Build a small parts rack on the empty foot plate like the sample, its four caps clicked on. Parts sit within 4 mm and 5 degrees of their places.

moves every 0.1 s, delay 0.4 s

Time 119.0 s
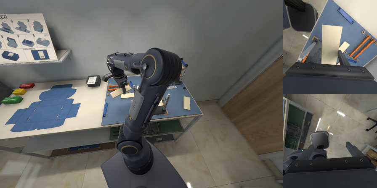C549 R628586234500600500561500421110e570536182 L470619363500600501431500573053e517540305 E553549

L544498504499467499500
L539512503499469500500
L530530502500473500500
L520545501500477499500e528531507
L510556501500484499500e524532512
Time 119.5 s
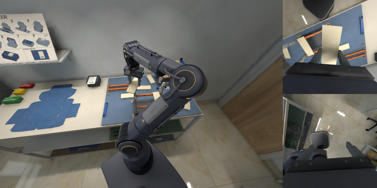C549 R628585234500600500561500421110e570536182 L493609366500600500402500521053e539552303 E553549

L503558501e517527513
L499552500e511520511
L497541499501500500500
L494529498
L491521498
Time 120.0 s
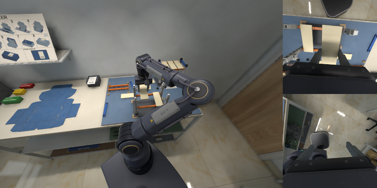C549 R628586234500600500561500421110e570536181 L503632367501600499401500487053e552567307 E553549

L492512499
hold
hold
hold
L498502499
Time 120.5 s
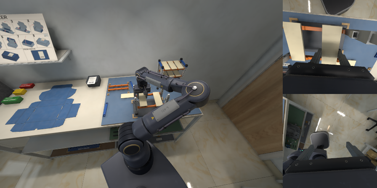C549 R628586234500600500561500421110e570536182 L501647366500600500401500487053e553572311 E553549

L496505498499500500500
L496506498
L498505499
L499505500
L499505500
L499504500
